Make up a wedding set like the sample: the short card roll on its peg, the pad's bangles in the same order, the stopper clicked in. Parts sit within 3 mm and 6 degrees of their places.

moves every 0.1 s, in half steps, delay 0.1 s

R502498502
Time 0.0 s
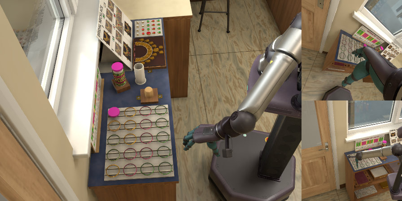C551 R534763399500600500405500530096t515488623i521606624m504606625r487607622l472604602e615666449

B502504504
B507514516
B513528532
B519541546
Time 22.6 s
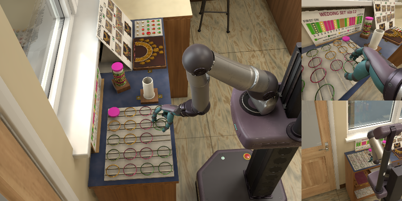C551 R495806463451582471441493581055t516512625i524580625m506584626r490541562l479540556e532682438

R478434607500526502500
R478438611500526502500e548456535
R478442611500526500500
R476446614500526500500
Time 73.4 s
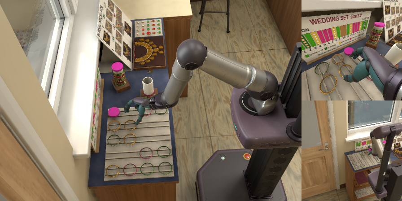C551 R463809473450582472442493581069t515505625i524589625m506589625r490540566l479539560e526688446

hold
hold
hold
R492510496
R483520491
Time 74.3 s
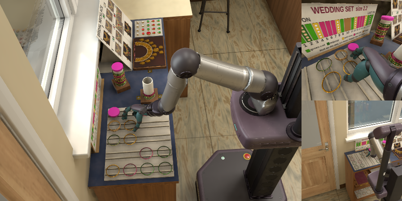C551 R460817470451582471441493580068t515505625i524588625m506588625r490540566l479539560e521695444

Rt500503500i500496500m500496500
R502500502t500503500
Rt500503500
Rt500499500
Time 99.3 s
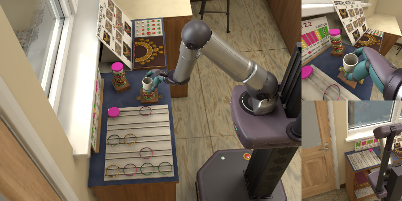C551 R483802515443582493477493597056t515511624i523581626m507584626r490541562l479539556e532681463

Rt500497500i500504500m500503500
Rt500496500m500503500
R502500500t500497500
Ri500502500r500500502l500500502
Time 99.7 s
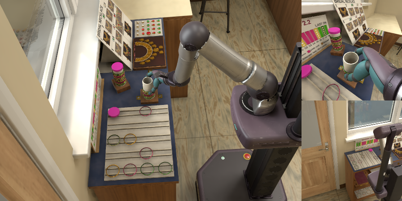C551 R483803514443582493477493597063t515508624i523584626m507587626r490541562l479539556e530683464

hold
R502494500t500497500i500504500m500502500r500500502
R502464500r500500502l500500502
R502428500t500498500
R500394496500494500500
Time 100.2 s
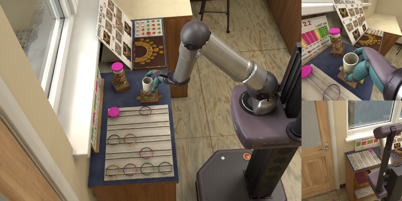C551 R483801515443582493477493597068t515505625i524588626m507589626r490541564l478539559e531682463

R497378490500488500500r500499501l501500501
R493376474500484500500
R485386455500482500500
R476418423500480500500
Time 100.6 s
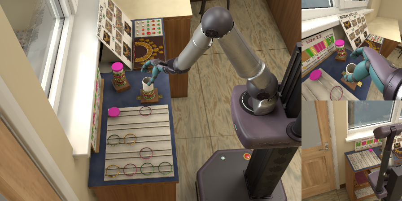C551 R482781512444582489471493595069t515505625i524589626m507589626r490540566l479539560e548667461

R466454402500480500500
R462498388498480500500
R462528386498480500500e473514451
R464554390500480500500e449528455
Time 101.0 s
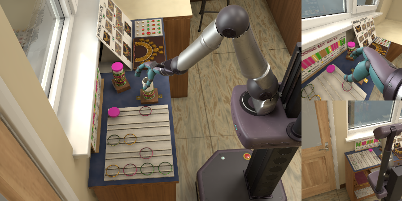C551 R477774495445582482460493591069t515505624i524589626m507589626r490540566l479539560e558661453

R466566394500480500500e438538457
R466576400500480500500
R469580404498480500500
R471586408498480500500
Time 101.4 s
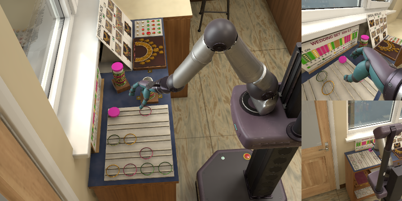C551 R470785476448582476449493586069t515505625i524589626m507589626r490540566l479539560e548667445

R471588409500480500500
R473592415500480500500
R474592421500482502500
R480584435498486502500
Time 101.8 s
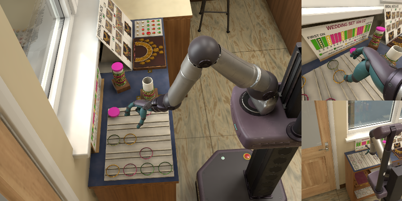C551 R465801460452582470439493579069t515505625i524589626m507589626r490540566l479539560e535678440

R485570451
R492544472e474542473
R497520488500500500500e489522481
hold
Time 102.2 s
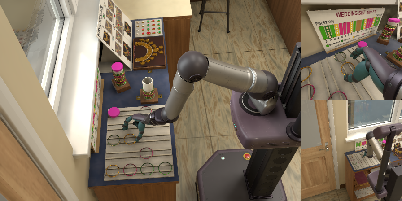C551 R462812452453582467436493576069t515505624i524589626m507589626r490540566l479539560e527689435

hold
hold
R494510496
R485522491
R485534491
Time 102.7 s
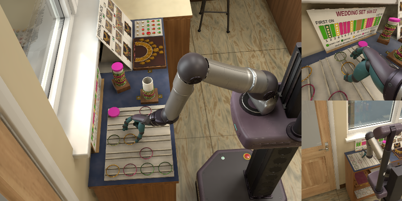C551 R462813452453582467436493576069t515505625i524589626m507589626r490540566l479539560e527690434

R492536494t500505500i500496500m500495500
R498526500
R502514500i500496500m500495500
Rt500504500i500496500m500495500
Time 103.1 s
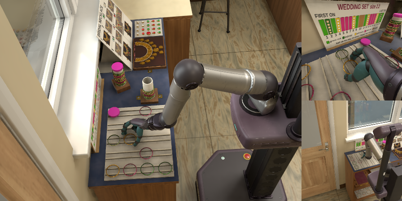C551 R460819450453582467436493576062t515508625i523586626m507585626r490540566l479539560e523696433

Rt500501500i500499500m500499499
R502500502t500503500i500499500m500498499r500500499l500500498
Rr500500497
Rt500503500i500499500m500497500l500500497
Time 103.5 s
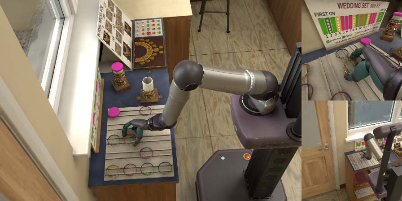C551 R460819450453582467436493576058t515510625i523583626m507583625r490540566l479539559e523696433

R502496504
R505476514t499504500r500501498
R512454529i500499500
R521434557500508500500l500501499
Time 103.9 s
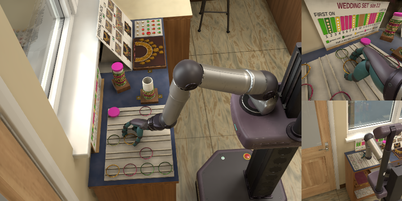C551 R460818451453582467436493576057t516510625i523582626m507583625r490540563l479539557e523696433

R533428580500516500500
R538430598500522500500
R540432604500524500500
R540434606500526500500
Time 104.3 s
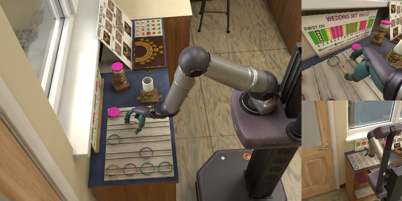C551 R464807463450582471441493581057t515511625i523582626m507583626r490541562l478540556e529685439

R540434608500526500500e544450532
R540436608500526500500
R542440610500526500500
R542444610500526500500
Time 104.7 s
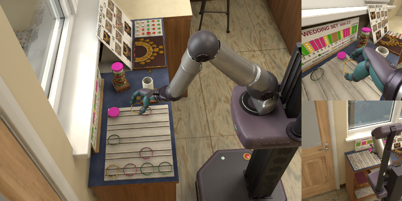C551 R471796481447582479454493589057t515511625i523582626m507583626r490541562l478540556e537676446

R542448612500526500500
R542454614500524500500
R542466610500522500500
R535488594500518500500
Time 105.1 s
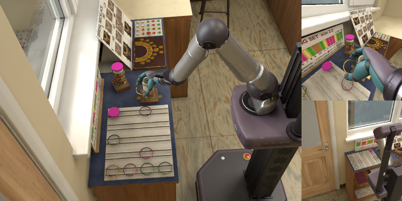C551 R477787501444582487468493595057t515511625i523582626m507583626r490541562l478540556e544670453

R526510569502512500500
R516518539
hold
R504504506500502500500
